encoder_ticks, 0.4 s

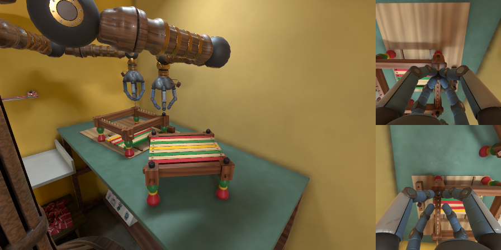R joints 33 83 -93 97 82 -88 -60, 691 -89 217, -1 0 -100, -58 82 1, 36, tips 0 -28 179, 28 0 178, 0 28 179, -28 0 178. L joints 38 83 -91 91 82 -89 -92, 742 173 226, 0 0 -100, 82 57 0, 15, tips 0 17 178, 17 0 179, 0 -18 178, -17 0 179. Torso joints 386. Base. Camera -201 -662 517, 85 39 -37, 43 -90 3
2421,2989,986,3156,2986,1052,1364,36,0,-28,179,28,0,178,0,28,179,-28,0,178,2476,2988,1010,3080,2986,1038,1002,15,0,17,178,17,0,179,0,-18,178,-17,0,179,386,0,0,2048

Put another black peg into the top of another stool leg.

2420,2989,987,3155,2987,1051,1364,36,0,-28,179,28,0,178,0,28,179,-28,0,178,2473,2973,1001,3072,2972,1048,999,1,0,-5,164,-16,1,155,1,15,155,17,-1,154,386,0,0,2048
